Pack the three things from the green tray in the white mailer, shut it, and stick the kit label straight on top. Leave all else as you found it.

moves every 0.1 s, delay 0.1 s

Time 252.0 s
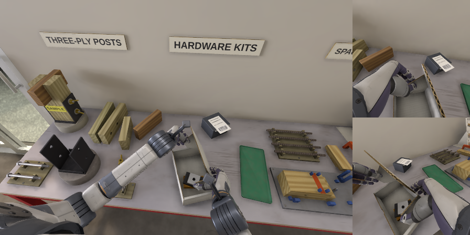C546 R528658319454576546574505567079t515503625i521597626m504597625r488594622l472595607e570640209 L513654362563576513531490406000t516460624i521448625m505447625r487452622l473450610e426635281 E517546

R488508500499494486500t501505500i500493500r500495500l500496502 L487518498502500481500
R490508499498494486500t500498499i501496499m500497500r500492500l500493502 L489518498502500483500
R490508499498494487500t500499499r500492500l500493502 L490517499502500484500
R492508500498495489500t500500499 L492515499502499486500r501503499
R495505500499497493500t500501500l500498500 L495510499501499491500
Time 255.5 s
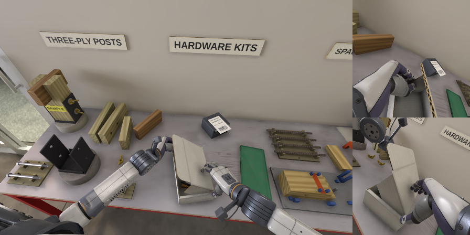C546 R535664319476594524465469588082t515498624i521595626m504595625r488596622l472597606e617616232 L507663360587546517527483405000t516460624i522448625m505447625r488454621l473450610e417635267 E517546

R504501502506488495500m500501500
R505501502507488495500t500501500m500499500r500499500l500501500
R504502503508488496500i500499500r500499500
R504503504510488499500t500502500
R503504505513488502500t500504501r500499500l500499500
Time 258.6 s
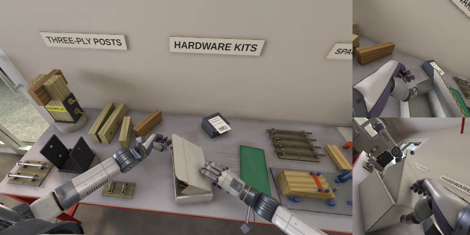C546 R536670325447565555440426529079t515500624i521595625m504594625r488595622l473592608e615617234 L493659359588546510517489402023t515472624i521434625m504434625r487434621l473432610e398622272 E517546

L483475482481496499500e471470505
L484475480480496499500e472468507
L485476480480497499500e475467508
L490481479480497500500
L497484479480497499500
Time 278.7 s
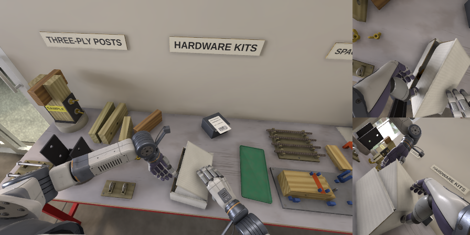C546 R532671322476569568451431553078t514500624i521593626m504593625r488592622l472593608e595632209 L498668329565564459540426447024t516473625i520434625m504434625r487434621l473432609e404617294 E517546

R496502502495498493500t501507501i500498500m500498500r500496500l500497501 L499515501504501508500t501503500
R496503502495498493500t501509500i500497500 L499515501504501507500
R497502501497499495500 L500510501
Lt500503501
L501500500
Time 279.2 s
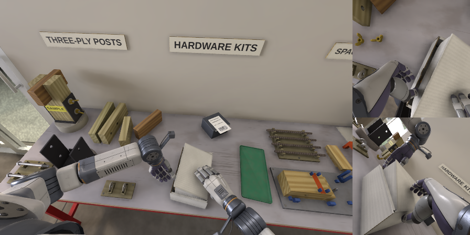C546 R530672322482576562442441556073t513503624i521591625m504591625r488588622l472590609e597631213 L497675329557572461546433443025t516474624i520434625m504434625r487434621l473432609e406618295 E517546

hold
Rt503508501i500496500m500497500r500498500l500497500
R499500501499499499500t503507501i500497500m500498500 L499500501e498497503
R501501502497498496500t503505501i500498500 L496499502t500503501
R501502502495497493500t502503500i500499500 L492498503
R500503502494498491500i500499500m500501500 L490496503
R499505501494498489500t501501500 L488491504
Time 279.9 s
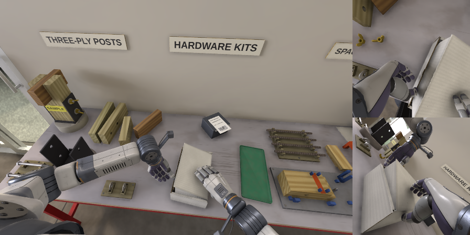C546 R531672323484579559438445556070t514505625i521591625m504589625r488586622l472587609e600630216 L495674330557572462547433443024t515473625i520434625m504434625r487434621l473432609e405617295 E517546

R498505501494498488500t501501500i500497500m500499500r500498500l500499500 L488484504t500499499m500499500r500499500l500499500
R499505501493498487500t501497500i500499500m500502500r500507500l500507499 L492483504501502500500t500500499i501497500m500496500r500496500l500497500
R499505501493498486500t500496500l501505499 L497487505503505500500
R499505501494499488500t500496500i501499501 L501489507505509500500
R499504501496499490500l501501500 L503488508506513499500i500499500l500499500
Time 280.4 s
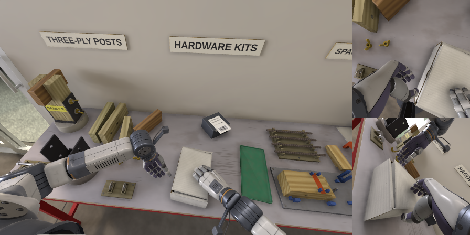C546 R531674323499587550427466559073t515504625i520593625m504591625r488591622l472593608e602629223 L491668331556573462545434440029t515475624i521432625m504431625r487431621l473429609e401613296 E517546

R499503501497500494500l499504499 L504486509507515499500
R500502500498500497500i502497501 L503485510508517499500
R501499500i502496501 L503484511508517499500
R503492500i502495501 L504484511508517498500
R506483500 L504484511508517498500
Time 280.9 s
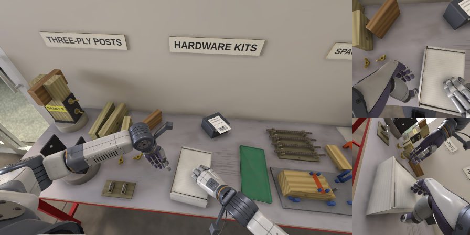C546 R531674323507588546424475560076t515502625i521595625m504592625r488593622l472593608e601629226 L492661336547578457526442423030t515476624i521431625m504431625r487430621l473429609e400609300 E517546

R510473500i500498500 L504484510508517499500
R512468500i499501499 L504485509508516499500
R514465501i499502499m500499500r500499500l500498501 L504486508508516499500
R512470501t500511500i500490500m500488500r500488500l500488501 L503488507507513499500
R510476501i500488500l500488501 L502491506505510499500
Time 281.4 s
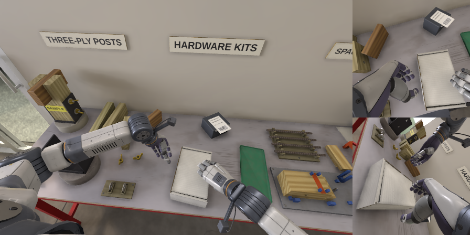C546 R536662323507589546424475560074t515502625i521591625m504592625r488593622l472592608e608624228 L493654341536583457500454411030t515476624i521431625m504431625r487430621l473429609e400606304 E517546

R506486500t500511500i500488500m500488500r500488500l500488500 L501494504503506499500
Rt500510500i500489500m500488500r500488500l500489500
Rt500510500i500488500m500488500r500488500l500488500
Rt500509500i500488500m500488500r500488500l500490500
Rt500510500i500494500m500494500r500494500l500495500
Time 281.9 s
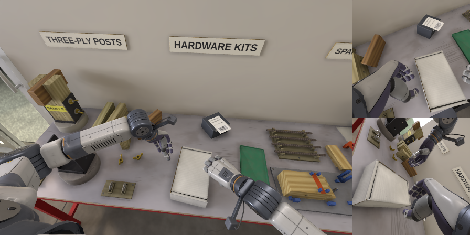C546 R539655323507589546424475560040t515518625i521573626m504572626r488573622l472572609e612621229 L494651342532585458490458410030t515476624i521431625m504431625r487430621l473429609e400604305 E517546

Rt500503500m500499500r500495500l500498500
Rt501508498i500494499m500497499
Rt500504500i500498500m500498500
Rt501510498i500495499m500497499 B500499508
Rt500501500i500501500m500499500 B501495522
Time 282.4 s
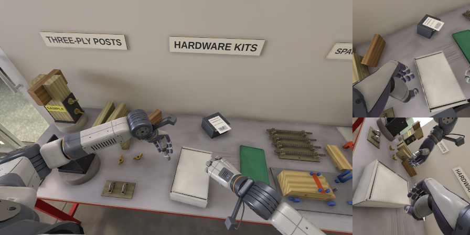C546 R539655323507589546424475560020t515529624i521563625m504565625r488565622l472567609e612621229 L494651342532585458490458410030t515476624i521431625m504431625r487430621l473429609e400604305 E517546

Rt500499500 B502490538
Rt499497501 B502486551
B502483562
L501500499 B502482566
B501482566
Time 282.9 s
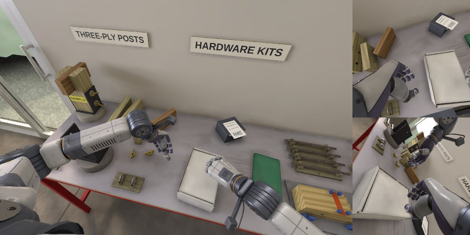C546 R539655323507589546424475560020t515529624i521564625m504564625r488565622l472567609e612621228 L494651342532585458490458410030t515476624i521431625m504431625r487430621l473429609e400604305 E517546

B500484561
B499486552
B499490539
B499494524
hold
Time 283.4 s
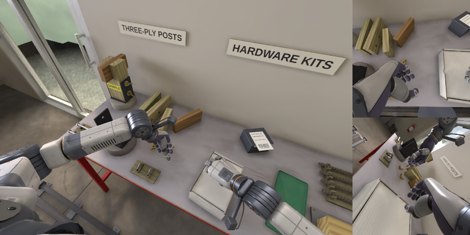C546 R539655323507589546424475560020t515529624i521564625m504564625r488565622l472567609e612621229 L494651342532585458490458410030t515476624i521431625m504431625r487430621l473429609e400604305 E517546

hold
hold
hold
hold
R511501502502502503500
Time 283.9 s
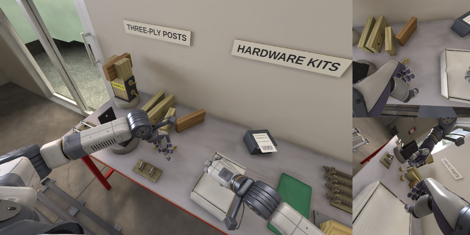C546 R539655323507589546424475560020t515529624i521564625m504564625r488565622l472567609e612621228 L494651342532585458490458410030t515476624i521431625m504431625r487430621l473429609e400604304 E517546

R524502505504505506500
R540504508506508509500
R550505511508509511500
R557507512509510513500
R559507513510511514500
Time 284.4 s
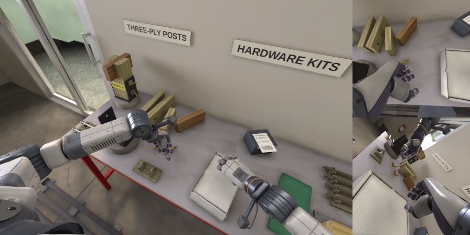C546 R552656326502585552433462564020t515530624i521564625m504564625r488565622l472567609e616617220 L494651342532585458490458410030t515476624i521431625m504431625r487430621l473429609e400604305 E517546

R558507513510512514500
R557506513510512513500
R557506513510511513500
R558507513510511513500
R558507513510512514500
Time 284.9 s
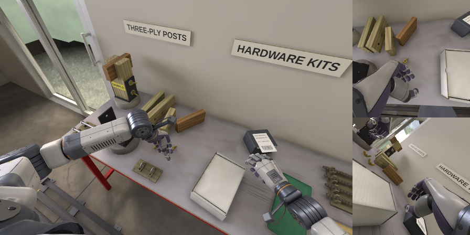C546 R582659333494575566458438566020t515530624i521564625m504564625r488565622l472567609e618615211 L494651342532585458490458410030t515476624i521431625m504431625r487430621l473429609e400604305 E517546

R557507513509512514500
R555508515509511513500
R551511518509510512500
R537519525507508509500
R522525530504506505500
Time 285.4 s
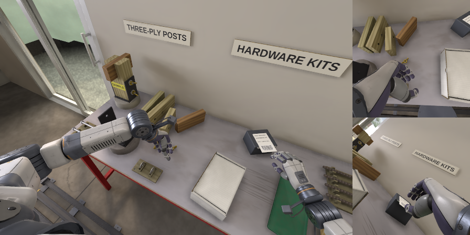C546 R610663341492561579488421560020t515529624i521564625m504564625r488565622l472567609e617617216 L494651342532585458490458410030t515476624i521431625m504431625r487430621l473429609e400604305 E517546

R508525529
R501520523
R499511512500500500500
R500504504
hold
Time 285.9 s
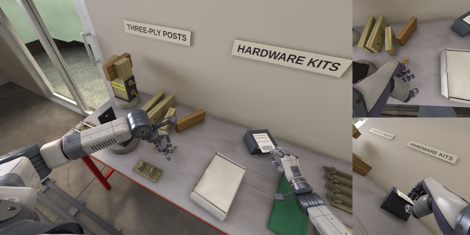C546 R616672353492557582495418557020t515530624i521564625m504564625r488565622l472567609e610622233 L494651342532585457490458410030t515476624i521431625m504431625r487430621l473429609e400604304 E517546

hold
hold
Re503497500
Re508493502
R500499500e511490505
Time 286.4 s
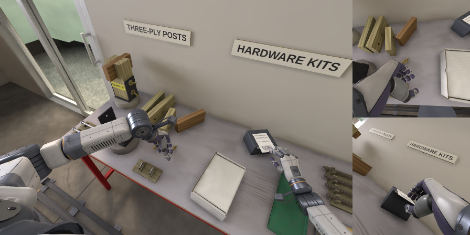C546 R616673353492557582495418557020t515530624i521564625m504564625r488565622l472567609e610622233 L494651342532585458490458410030t515476624i521431625m504431625r487430621l473429609e400604305 E517546

Re511488506
Re511487507
Re511488508
Re510488509
Re509488509
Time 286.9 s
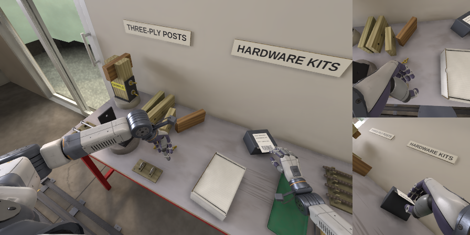C546 R616673353493557582495418557020t515530624i521564625m504564625r488565622l472567609e615616237 L494651342532585458490458410030t515476624i521431625m504431625r487430621l473429609e400604305 E517546

hold
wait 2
R500500500
hold
hold
R499501507
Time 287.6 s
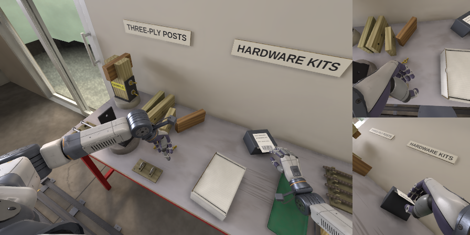C546 R616673353493557582495418557020t515530624i521564625m504564625r488565622l472567609e618613239 L494651342532585458490458410030t515476624i521431625m504431625r487430621l473429609e400604305 E517546

R499502513
R498502516
R499502515
R499501514
R499500512
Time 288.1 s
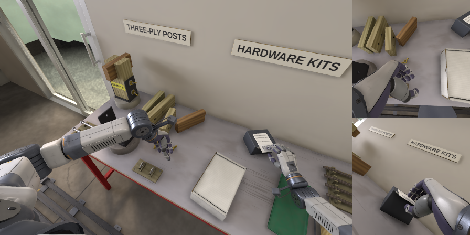C546 R615673359492557582495418557020t515530624i521564625m504564625r488565622l472567609e615614244 L494651342532585458490458410030t515476624i521431625m504431625r487430621l473429609e400604305 E517546

hold
hold
R500501500
Rt500505500i500496500m500496500r500495500l500495500
hold
Rt500505500i500496500m500495500r500494500l500494500
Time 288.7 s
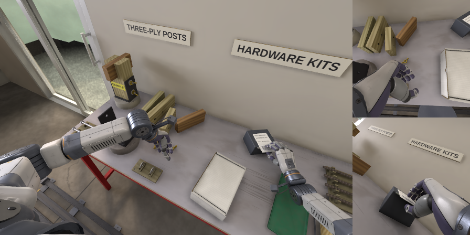C546 R615674361492557582495418557018t515530624i521564625m504563625r488564622l472566609e613614248 L494651342532585458490458410030t515476624i521431625m504431625r487430621l473429609e400604305 E517546

Rt500504500i500495500m500495500r500494500l500494500
Rt500504500m500495500r500494500l500494500
Rt500504500i500495500m500495500r500494500l500494500
Rt500504500i500495500m500495500r500495500l501495500
Rt500505500i500495500m500500499
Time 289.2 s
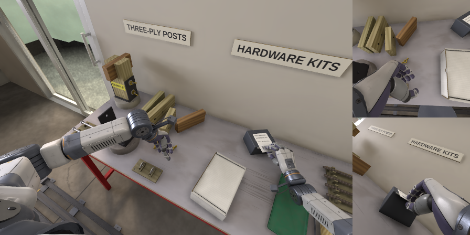C546 R615673361492557582495418557005t515537625i521557625m504556625r488554622l472557609e613614248 L494651342532585458490458410030t515476624i521431625m504431625r487430621l473429609e400604305 E517546

Rt500503499i500499499m500499499r500499499l500497500
Rt501507497i499497498m500497498r500498499l500497500
Rt501512495i499494497m500496499r500497499
Rt501515494i499492497m500495498r500497499
R501497496t501513495r501497498 L502501500501502500500
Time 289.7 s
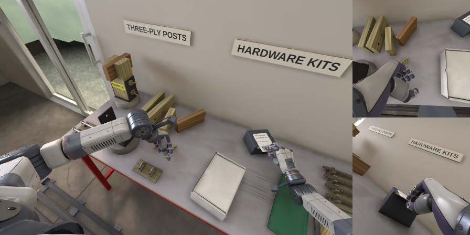C546 R615673362493557582495418557001t515539624i521555625m504555625r487553622l472551610e613614248 L494651342532585458490458410030t515476624i521431625m504431625r487430621l473429609e400604305 E517546

R502491490t501511496r501496498 L506502500502506499500
R502482483i500492497m501495498e522487474 L511502500504510499500
R503472478r500497499 L515502499506514498500
R502463476t501509497m500497499 L518503499507518498500
R501455476 L518505501507519497500
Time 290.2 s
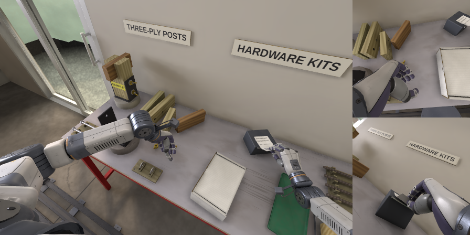C546 R616666356493557582495418557000t515543623i521554625m504553625r488550621l472551609e620610239 L497652342528586458478463410030t515476624i521431625m504431625r487430621l473429609e402605306 E517546

R492455476500503500500 L519505501507519497500
R479460476500506500500 L518505501508519497500
R465471478500510500500e493510463 L518504500508518498500
R456484483501512500500e482523474 L516504500507517498500
R450494487501514500500e473532484 L516504500506516498500
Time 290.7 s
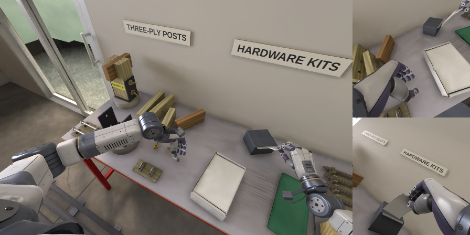C546 R609647344500558582499418558000t515542623i521553625m504553625r488549621l472551609e626606218 L506655343518591462448476418030t515476624i521431625m504431625r487430621l473429609e408607309 E517546

R447498488500516500500e468536492 L517505500506517497500
R444499487500518500500e462538498 L518504501507518497500
R441500486499519500500 L518505499508519497500
R441500486500518499500 L518504500508519497500
R440500486500518499500 L519505499507519497500
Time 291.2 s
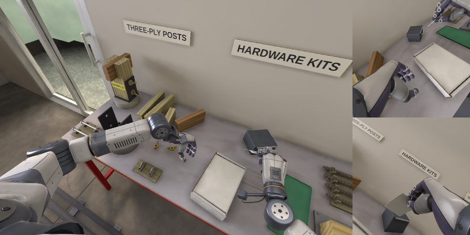C546 R583645337522557579516418555000t515542623i521553625m504553625r488549621l472551609e609624214 L515657343511594468424487436030t515476624i521431625m504431625r487430621l473429609e414608312 E517546

R442499487500518499500 L518505500507519498500
R445499488500517500500 L518505500508519498500
R451503488500514500500 L517505500508519497500
R462512484500509500500e461510502 L518505499507519497500
R474521481500504500500 L519504499507519497500
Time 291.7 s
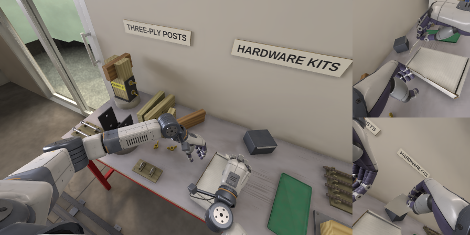C546 R555645330545557569531418548000t515542623i521553625m504553625r488549621l472551609e576640217 L524660343506597478406498465030t515476624i521431625m504431625r487430621l473429609e422609315 E517546

R484525482500501500500 L519504500508519498500
R489525484 L519505499508519498500
R490523486 L518505499508519498500
R491522488 L517505499507519497500
R493521491 L517505500507519497500
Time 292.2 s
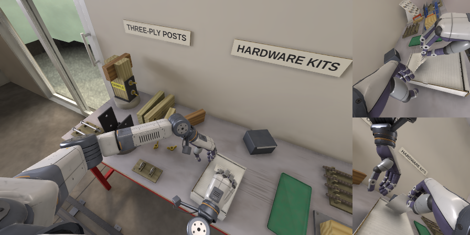C546 R546656321548557567533418547000t515542623i521553625m504553625r488549621l472551609e569641214 L533662343504599489400504498030t515476624i521431625m504431625r487430621l473429609e432609319 E517546

R496519493 L515505500506517498500
R497517495 L513504500505514498500
R497515496 L509502500504510499500
R498509497 L504501500
hold
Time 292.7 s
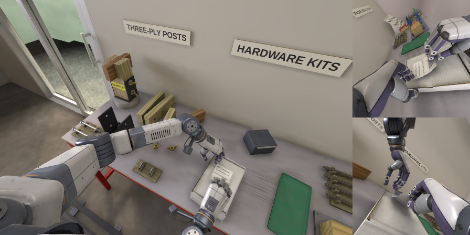C546 R543665318547557567533418547000t515542623i521553625m504553625r488549621l472551609e567641213 L540664343506600497404507525030t515476624i521431625m504431625r487430621l473429609e441609320 E517546

R500500500t501508497i499492497m501496498 L500500500500500499500
hold
hold
R500500500500501500500 L501500499
R499500501500503500500 L503501497
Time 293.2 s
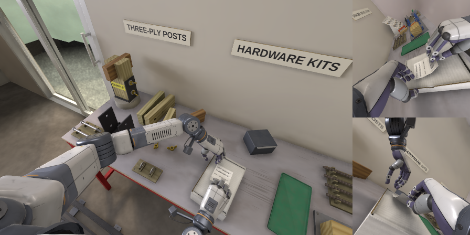C546 R543666317547557567533418547000t515542623i521553625m504553625r488549621l472551609e567641212 L541664343507600498404507527030t515476624i521431625m504431625r487430621l473429609e441609320 E517546

R498500502499505500500t500506498i500495498m500497499 L506502495
R499499503497504502500t500502499i500498499m500499499e493501505 L508503495
R502499504494502505500t500499500i500501500m500501500r500501500l500501500 L508503495
R503499504492500507500t500497500i500503500m500504500r500504500l500504500 L509503494
R504500504491500507500t500495500i500505500m500506500r500506500l499505500 L511503492
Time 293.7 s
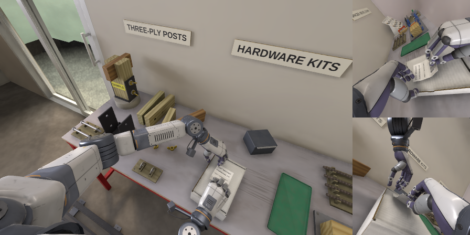C546 R543666318549561562538421548000t515541623i521553625m504554625r488549621l472551609e564642214 L544665341507600498404507527030t515476624i521431625m504431625r487430621l473429609e444610320 E517546

R504500504491500507500t500489500i500510500m500509500r500509500l500515500 L513504491
R503501504492500506500t500487501r500510501l500512500 L513505491
R502501503494500505500t500488501i500506501m500505501r500509501l501507500 L513505492e510500500
R501501502495500504500t500491501r500506501l500503500 L512504492
R501502501l500502500 L510503494
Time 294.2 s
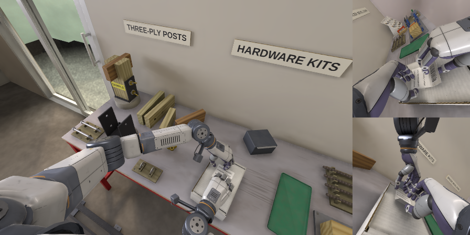C546 R544667320541575552546433558020t515528624i521564625m504563625r488562621l472565609e563642213 L550667337507600498404507527030t515476624i521431625m504431625r487430621l473429609e448611319 E517546

L508502494
R500502500t500500501 L507502495
Rt500502501 L506503496
Rt500503500 L504506498
Rt500503500 L502508499
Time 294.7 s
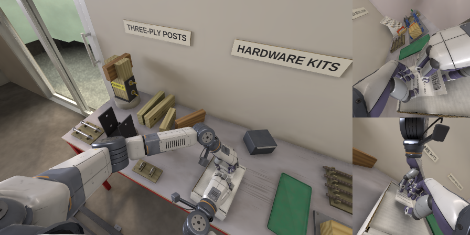C546 R545668320540577550548436560025t515524625i521564626m504564625r488564622l472567610e563642213 L554669334507600498404507527030t515476624i521431625m504431625r487430621l473429609e452612319 E517546

Rt500503500 L501508500
Rt500503500 L500506500
hold
Rt500502499 L499504500t499500500
hold
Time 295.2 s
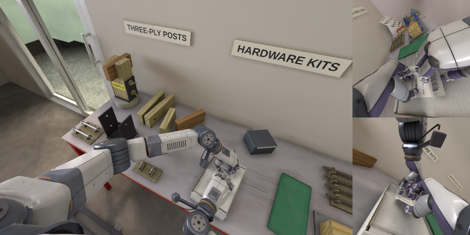C546 R545668320540577550548436560021t515528625i521564626m504564625r488564622l472567610e563642213 L555671334507600498404507527030t516476624i521431625m504431625r487430621l473429609e453613318 E517546

hold
R500500500
R499500499
R499500498
R498500497
